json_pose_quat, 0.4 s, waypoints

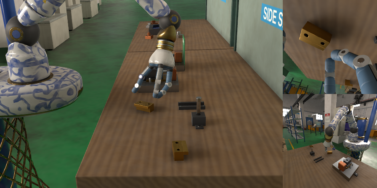R 516 -45 62, -19 -38 -90, 89 -46 1, 55, tips 0 -86 145, 9 5 146, -8 5 147. Base. Camera 609 -1087 449, -13 93 -35, 99 12 -5
{"arm": {"position": [0.516, -0.045, 0.062], "rotation": [0.116, 0.833, 0.508, -0.185], "gripper": 0.055, "thumb": [0.000, -0.086, 0.145], "index": [0.009, 0.005, 0.146], "middle": [-0.008, 0.005, 0.147]}, "base": [0.000, 0.000, 0.000]}

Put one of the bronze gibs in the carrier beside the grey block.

{"arm": {"position": [0.510, -0.055, 0.022], "rotation": [0.117, 0.831, 0.512, -0.184], "gripper": 0.054, "index": [0.009, 0.005, 0.147]}}
